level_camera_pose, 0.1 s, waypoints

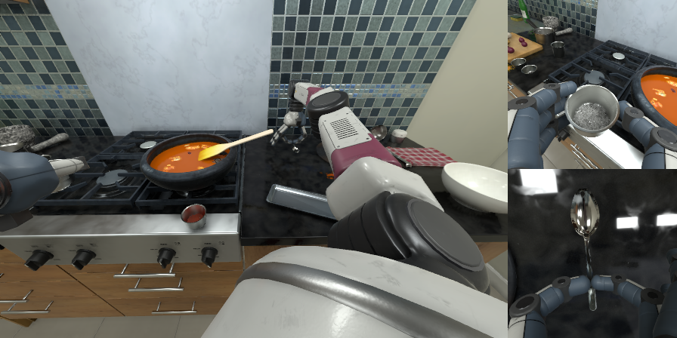R 178 356 718, -2 98 -17, -100 -3 -3, 0, tips 0 -11 129, 23 91 137, 0 6 130, -23 92 137. L -361 172 237, -52 40 76, 82 -1 57, 57, tips 0 38 145, 23 -28 146, 0 -37 147, -23 -32 147. Camera 1317, 0 57 82, 100 0 0
R544589429498598483400497497000t500500500i500500500m500500500r500500500 L410543309448540576582499557057t500500500i500500500m500500500r500500500

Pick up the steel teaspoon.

R545589429498598483400497497000t500503499i500501500m500495497 L410543309448540576582499557042t500490499m500511499r500505500
